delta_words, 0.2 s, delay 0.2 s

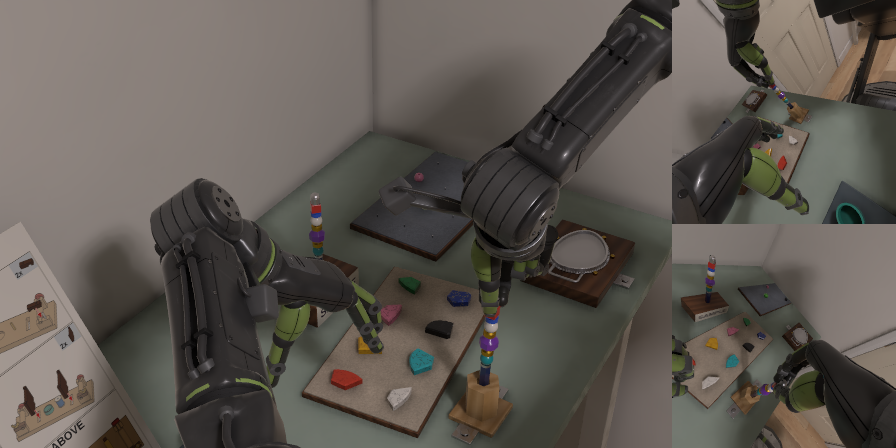R 145 619 735, -1 100 -1, 28 2 96, 1, tips 16 38 124, 23 53 124, 6 56 125, -10 43 56, -22 42 51. L -35 653 689, 2 100 -1, -90 1 -43, 96, tips 15 12 123, 21 -106 124, 4 -106 125, -13 -107 122, -28 -104 102. Base. Camera 789, -2 57 82, 100 3 0

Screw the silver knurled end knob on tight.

R right 1 near 1 cw 21 tipright 1 close 1t500512496i499498499m500494497r500500500l500500500 L near 1 B500500500
